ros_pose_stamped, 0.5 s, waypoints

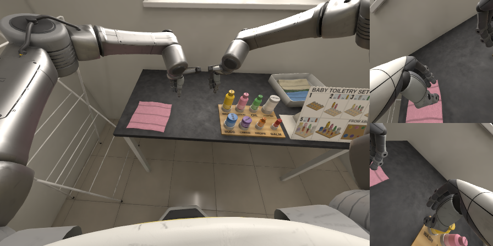R 707 -199 233, -8 -1 -100, 99 8 -8, 25, tips 15 30 134, 25 71 135, 7 72 135, -11 72 131. L 691 -13 233, -8 -1 -100, -99 -9 8, 25, tips 15 -30 134, 25 -71 135, 6 -71 136, -11 -72 132. Base. Head -4 52. Camera 132 -6 690, 61 -4 -79, -7 -100 0
right_pose: {position: {x: 0.7066, y: -0.1994, z: 0.2332}, orientation: {x: -0.676, y: -0.736, z: 0.031, w: 0.028}}
right_gripper: {position: 0.0254}
right_thumb: {thumb_x: 0.0152, thumb_y: 0.0297, thumb_z: 0.1339}
right_index: {index_x: 0.0248, index_y: 0.0709, index_z: 0.1354}
right_middle: {middle_x: 0.0069, middle_y: 0.0716, middle_z: 0.1350}
right_ring: {ring_x: -0.0114, ring_y: 0.0719, ring_z: 0.1313}
left_pose: {position: {x: 0.6907, y: -0.0127, z: 0.2327}, orientation: {x: 0.738, y: -0.673, z: -0.027, w: 0.030}}
left_gripper: {position: 0.0247}
left_thumb: {thumb_x: 0.0152, thumb_y: -0.0302, thumb_z: 0.1343}
left_index: {index_x: 0.0247, index_y: -0.0712, index_z: 0.1354}
left_middle: {middle_x: 0.0061, middle_y: -0.0710, middle_z: 0.1356}
left_ring: {ring_x: -0.0111, ring_y: -0.0718, ring_z: 0.1315}
base: {forward: 0.0000, left: 0.0000, turn_left: 0.000}
head: {pan: -0.069, tilt: 0.908}

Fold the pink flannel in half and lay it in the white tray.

right_pose: {position: {x: 0.7099, y: -0.0355, z: 0.1317}, orientation: {x: -0.753, y: -0.658, z: 0.003, w: 0.001}}
right_gripper: {position: 0.0242}
right_thumb: {thumb_x: 0.0153, thumb_y: 0.0296, thumb_z: 0.1339}
right_index: {index_x: 0.0248, index_y: 0.0704, index_z: 0.1353}
right_middle: {middle_x: 0.0068, middle_y: 0.0708, middle_z: 0.1347}
right_ring: {ring_x: -0.0114, ring_y: 0.0712, ring_z: 0.1313}
left_pose: {position: {x: 0.7355, y: 0.1503, z: 0.1308}, orientation: {x: 0.660, y: -0.751, z: -0.002, w: 0.003}}
left_gripper: {position: 0.0237}
left_thumb: {thumb_x: 0.0153, thumb_y: -0.0301, thumb_z: 0.1343}
left_index: {index_x: 0.0247, index_y: -0.0704, index_z: 0.1354}
left_middle: {middle_x: 0.0061, middle_y: -0.0711, middle_z: 0.1356}
left_ring: {ring_x: -0.0111, ring_y: -0.0710, ring_z: 0.1314}
